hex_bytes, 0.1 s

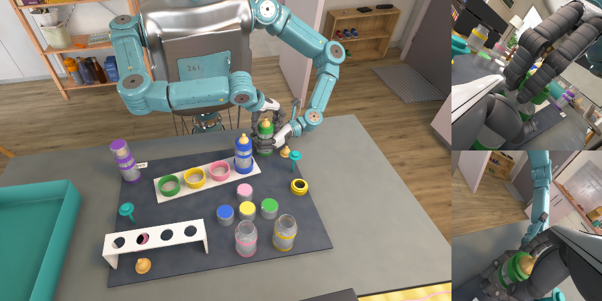R 103 609 689, 1 100 0, 87 -1 49, 61, tips 15 9 124, 21 85 125, 4 84 125. L 61 665 694, -97 15 20, 20 0 98, 4, tips 15 -33 120, 21 -57 121, 5 -48 121. Base. Camera 734, -3 72 69, 100 5 0

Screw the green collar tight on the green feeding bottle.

80080080080080080061C80081A7FD8007EE8008007E5800800800800800800800FFF800800800800800800800800800800800800
